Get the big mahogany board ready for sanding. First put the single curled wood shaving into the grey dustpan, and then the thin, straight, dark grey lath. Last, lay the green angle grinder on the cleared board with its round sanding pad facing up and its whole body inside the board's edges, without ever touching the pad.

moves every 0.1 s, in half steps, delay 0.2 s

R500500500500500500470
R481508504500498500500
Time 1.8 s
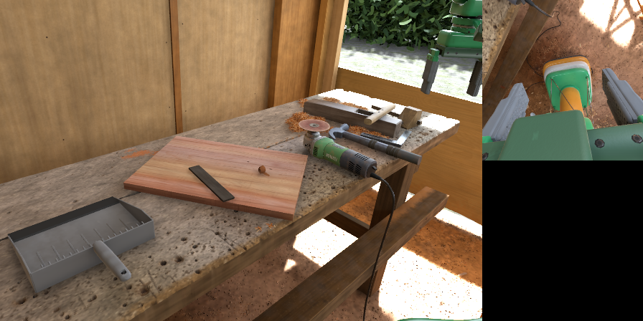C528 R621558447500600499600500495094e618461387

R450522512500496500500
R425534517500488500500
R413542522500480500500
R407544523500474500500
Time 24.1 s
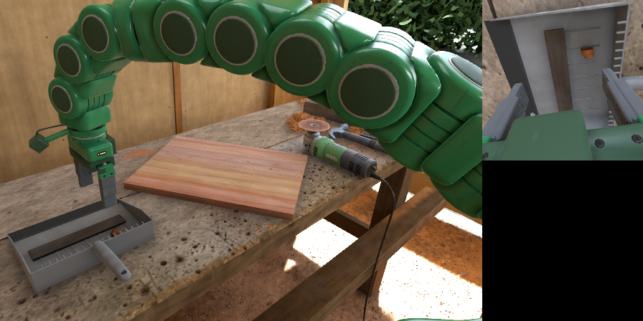C528 R433609412497600502575503434094e490514380

R594498554508474501500
R594502554508474501500
R592498555510474503500
R592500553508474501500
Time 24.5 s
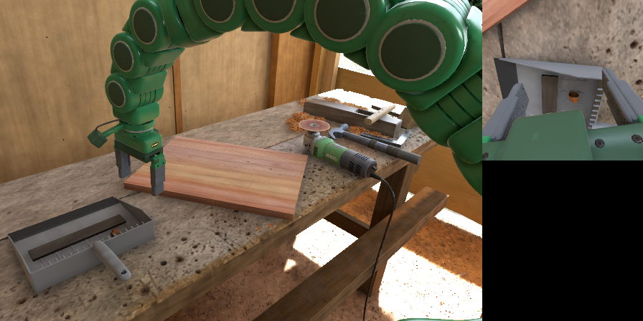C528 R454609424494600507586509450094e503505384

R594498554508474499500
R592498555510474501500
R594502554510474501500
R592498557510474501500
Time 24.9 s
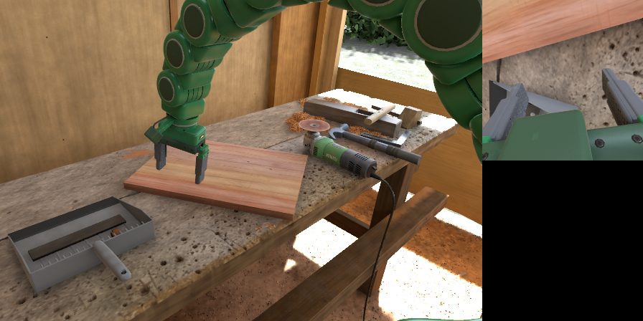C528 R474609436490599511594513468094e518499391

R594498556510474499500
R592498555510474499500
R594500556510476497500e586492543
R596502556510476497500e588496541
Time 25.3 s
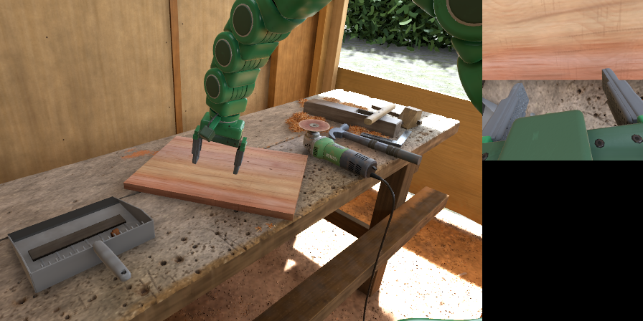C528 R494609448486598516598516489094e535496399

R594500554512474499500
R596498556512474499500
R592498555512476497500
R594500556510476497500
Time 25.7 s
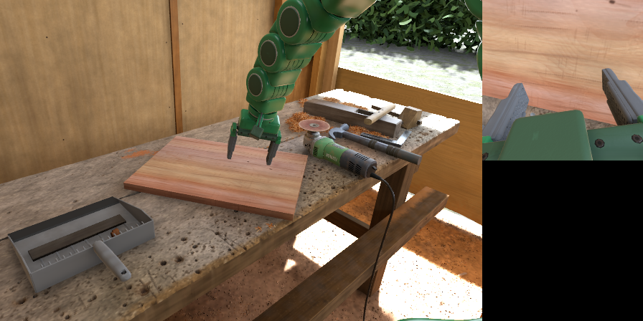C528 R515609460483596521598516510094e555495408

R594500554510476497500
R594500554512476497500
R595500552513476495500
R595500552513476495500
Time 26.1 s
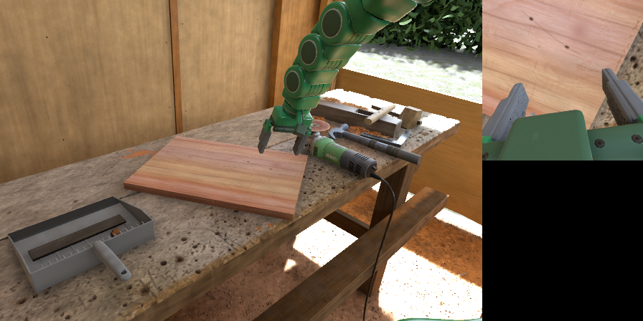C528 R535609472479594525595513530094e576497415

R594500554512476497500
R594500556513476495500
R592500553513478495500
R594498556513478495500
